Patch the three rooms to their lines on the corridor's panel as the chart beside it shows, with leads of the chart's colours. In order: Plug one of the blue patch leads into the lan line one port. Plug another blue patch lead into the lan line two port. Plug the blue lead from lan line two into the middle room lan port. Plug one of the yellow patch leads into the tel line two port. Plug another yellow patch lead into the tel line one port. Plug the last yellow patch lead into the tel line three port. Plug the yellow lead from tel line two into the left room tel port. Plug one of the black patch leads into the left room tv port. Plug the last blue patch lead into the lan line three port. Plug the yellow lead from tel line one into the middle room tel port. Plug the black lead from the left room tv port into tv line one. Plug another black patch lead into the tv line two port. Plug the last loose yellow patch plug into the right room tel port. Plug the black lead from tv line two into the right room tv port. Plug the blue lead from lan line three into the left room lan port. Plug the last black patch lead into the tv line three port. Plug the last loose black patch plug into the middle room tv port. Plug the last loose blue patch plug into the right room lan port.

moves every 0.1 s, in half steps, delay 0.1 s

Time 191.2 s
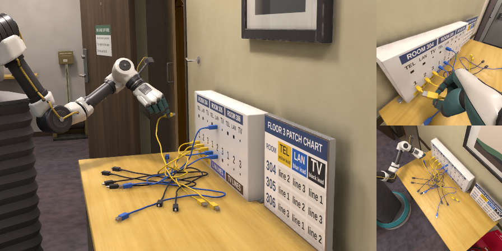C512 R477585715542586530554503416001t514536624i516559625m507545563r490543556l478542551e384581682

R529496498500536500500
R535498500500536500500
R542500503500530500500
R546504507500524500500
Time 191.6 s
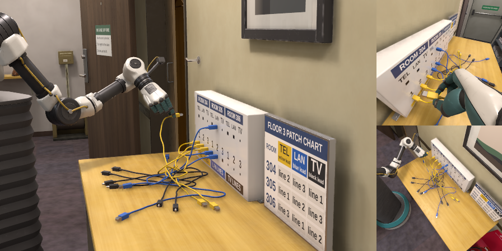C512 R484585714548586518530503405001t514536624i516559625m507545563r490543556l478542551e391575690

R545504508500514500500
R540504508
R528502506
R511498503
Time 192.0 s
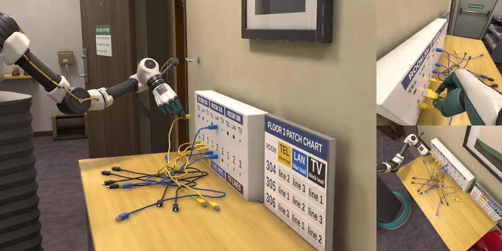C512 R494587716550586512518503402001t514536624i516559625m507545563r490543556l478542551e399567696

hold
hold
hold
R500496504499504498500
